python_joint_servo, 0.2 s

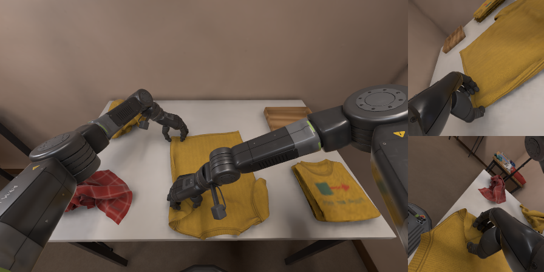R joints 98 19 -122 111 78 -23 6, 336 55 800, 0 0 -100, -1 100 0, 38, tips 15 21 124, 21 73 125, 4 74 125, -13 74 122, -27 75 109. L joints 76 16 -75 34 109 -69 -76, 628 123 796, 0 0 -100, -12 99 0, 37, tips 15 -21 124, 21 -72 125, 4 -72 125, -13 -73 121, -27 -75 109. Torso joints 259. Base. Head 0 42. Camera 111 0 1349, 69 0 -72, 0 -100 0
right.servo_j([1.708, 0.325, -2.123, 1.934, 1.367, -0.409, 0.096])
right.gripper.move(0.038)
right.move_thumb(0.015, 0.021, 0.124)
right.move_index(0.021, 0.073, 0.125)
right.move_middle(0.004, 0.074, 0.125)
right.move_ring(-0.013, 0.074, 0.122)
right.move_little(-0.027, 0.075, 0.109)
left.servo_j([1.330, 0.281, -1.309, 0.586, 1.896, -1.198, -1.329])
left.gripper.move(0.037)
left.move_thumb(0.015, -0.021, 0.124)
left.move_index(0.021, -0.072, 0.125)
left.move_middle(0.004, -0.072, 0.125)
left.move_ring(-0.013, -0.073, 0.121)
left.move_little(-0.027, -0.075, 0.109)
torso.move(0.259)
base.move(0.000, 0.000, 0.000)
head.move(0.000, 0.732)

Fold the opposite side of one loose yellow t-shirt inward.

right.servo_j([1.708, 0.325, -2.122, 1.934, 1.369, -0.409, 0.095])
right.gripper.move(0.033)
right.move_thumb(0.015, 0.025, 0.124)
right.move_index(0.021, 0.069, 0.125)
right.move_middle(0.004, 0.069, 0.125)
right.move_ring(-0.013, 0.069, 0.122)
right.move_little(-0.027, 0.070, 0.109)
left.servo_j([1.329, 0.278, -1.311, 0.581, 1.893, -1.197, -1.330])
left.gripper.move(0.032)
left.move_thumb(0.015, -0.026, 0.124)
left.move_index(0.021, -0.068, 0.125)
left.move_middle(0.004, -0.068, 0.126)
left.move_ring(-0.013, -0.068, 0.121)
left.move_little(-0.027, -0.071, 0.109)
base.move(0.000, 0.000, 0.001)
head.move(-0.003, 0.731)
